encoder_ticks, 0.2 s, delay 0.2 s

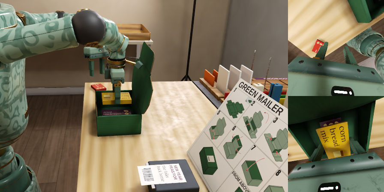R joints 118 8 -115 89 131 -82 98, 495 -9 108, 0 -1 -100, 0 -100 1, 79. L joints 95 62 -84 122 124 -106 43, 430 253 121, 0 -8 -100, -77 -63 5, 50. Torso joints 257. Base. Camera 390 -1024 542, 19 90 -39, 98 -19 4
3387,2144,741,3066,3541,1115,3158,79,3133,2755,1088,3440,3458,838,2538,50,257,0,0,2048

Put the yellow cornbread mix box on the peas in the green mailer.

3310,2119,718,3028,3461,1171,3155,76,3133,2756,1088,3440,3458,839,2538,50,257,0,0,2048
